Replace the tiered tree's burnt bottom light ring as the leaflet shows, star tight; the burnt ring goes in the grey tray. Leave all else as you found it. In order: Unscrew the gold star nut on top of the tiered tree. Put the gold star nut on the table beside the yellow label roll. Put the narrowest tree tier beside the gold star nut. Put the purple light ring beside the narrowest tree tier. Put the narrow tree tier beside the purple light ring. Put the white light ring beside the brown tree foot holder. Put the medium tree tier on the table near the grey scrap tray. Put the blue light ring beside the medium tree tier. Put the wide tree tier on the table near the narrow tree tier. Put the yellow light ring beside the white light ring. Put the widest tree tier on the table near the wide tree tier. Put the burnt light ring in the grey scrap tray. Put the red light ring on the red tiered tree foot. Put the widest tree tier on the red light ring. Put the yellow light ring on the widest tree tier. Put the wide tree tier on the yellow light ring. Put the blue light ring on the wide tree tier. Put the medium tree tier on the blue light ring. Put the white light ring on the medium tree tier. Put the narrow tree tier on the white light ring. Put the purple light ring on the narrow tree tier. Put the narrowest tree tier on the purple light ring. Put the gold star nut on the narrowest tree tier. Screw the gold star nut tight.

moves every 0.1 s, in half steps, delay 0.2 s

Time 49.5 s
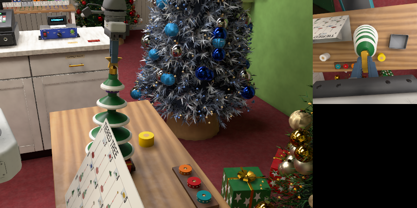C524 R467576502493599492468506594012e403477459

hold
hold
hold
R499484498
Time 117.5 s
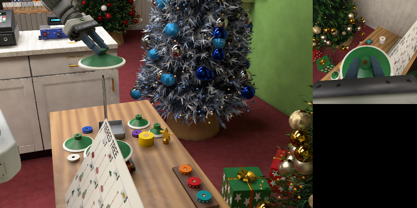C524 R460566501569564466456500410029e384472457

R488548600502498499500
R490562592502496499500
R490572585500496500500
R490578581500496500500
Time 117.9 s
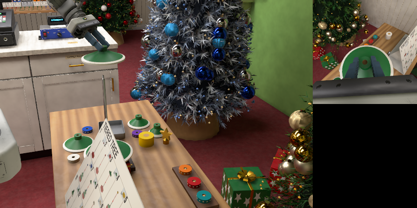C524 R458573525569564467457500410029e390480479

R489582579
R491582578
R491582578500496500500
R491580578
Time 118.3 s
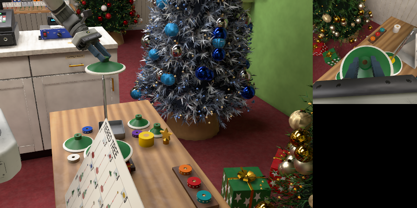C524 R456589542570564468458500409029e393492498

R490580576502496499500
R490580576502496499500
R491582578
R491582578500496500500
